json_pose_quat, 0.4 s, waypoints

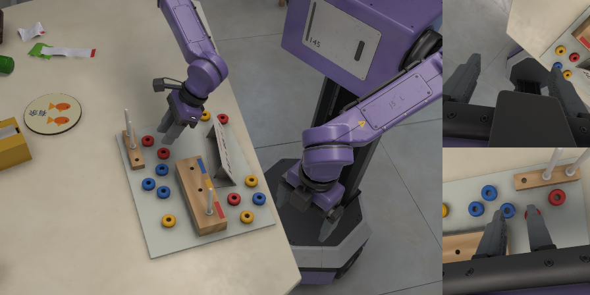R 524 -190 123, 45 -21 -87, -43 -90 -1, 30. L 549 239 265, 0 0 -100, 0 -100 0, 94. Base. Camera 1068 460 1098, -49 -41 -77, -70 71 6
{"right": {"position": [0.524, -0.190, 0.123], "rotation": [0.055, 0.941, -0.216, 0.254], "gripper": 0.030}, "left": {"position": [0.549, 0.239, 0.265], "rotation": [0.000, 1.000, 0.000, 0.000], "gripper": 0.094}, "base": [0.000, 0.000, 0.000]}

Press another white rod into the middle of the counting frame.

{"right": {"position": [0.536, -0.265, 0.077], "rotation": [0.064, 0.935, -0.241, 0.251]}, "left": {"position": [0.549, 0.240, 0.265]}}
